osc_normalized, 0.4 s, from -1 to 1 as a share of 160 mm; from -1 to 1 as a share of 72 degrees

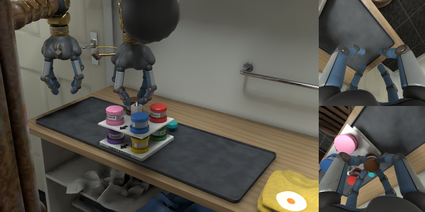R 562 78 130, 1 0 -100, 100 -9 1, 44, tips 0 -32 177, 32 0 177, 0 31 177, -32 0 177. L 539 347 123, 0 0 -100, -100 8 0, 62, tips 0 41 179, 41 0 178, 0 -40 179, -40 0 178. Base. Camera -342 -539 571, 80 46 -39, 50 -86 1

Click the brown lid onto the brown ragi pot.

[0.000, 0.001, -0.026, 0.000, 0.000, 0.000, 0.70, 0.000, 0.000, 0.000, 0.000, 0.000, 0.000, 0.000, 0.000, 0.000, 0.000, 0.000, 0.000, -0.002, -0.001, 0.002, 0.000, 0.000, 0.000, 0.37, 0.000, 0.000, 0.000, 0.000, 0.000, 0.000, 0.000, 0.000, 0.000, 0.000, 0.000, 0.000, 0.000, 0.000, 0.000]
